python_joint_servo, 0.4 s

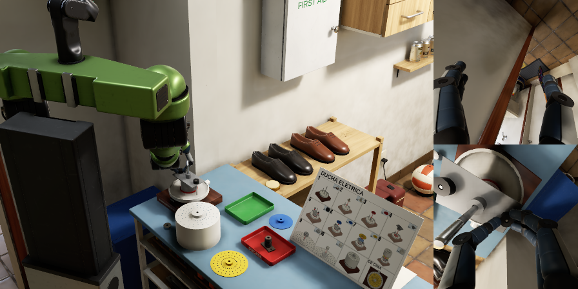R joints -28 43 48 -38 -103 -74, 644 2 1001, 0 1 -100, -13 99 1, 14, tips 0 -16 144, 12 14 146, -12 15 145. L joints 41 36 77 -30 -114 -46, 531 686 1112, 33 34 -88, -94 6 -33, 126, tips 0 75 145, 12 -74 147, -12 -74 147. Torso joints 772. Base. Camera -994 -765 2129, 82 30 -49, 34 -94 -2
right.servo_j([-0.482, 0.742, 0.832, -0.659, -1.795, -1.291])
right.gripper.move(0.014)
right.move_thumb(0.000, -0.016, 0.144)
right.move_index(0.012, 0.014, 0.146)
right.move_middle(-0.012, 0.015, 0.145)
left.servo_j([0.715, 0.635, 1.339, -0.524, -1.988, -0.804])
left.gripper.move(0.126)
left.move_thumb(0.000, 0.075, 0.145)
left.move_index(0.012, -0.074, 0.147)
left.move_middle(-0.012, -0.074, 0.147)
torso.move(0.772)
base.move(0.000, 0.000, 0.000)

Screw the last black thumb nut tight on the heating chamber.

right.servo_j([-0.490, 0.636, 1.025, -0.696, -1.613, -1.666])
right.gripper.move(0.022)
right.move_thumb(0.000, -0.021, 0.145)
right.move_index(0.012, 0.019, 0.146)
right.move_middle(-0.012, 0.019, 0.146)
left.servo_j([0.715, 0.634, 1.343, -0.524, -1.990, -0.805])
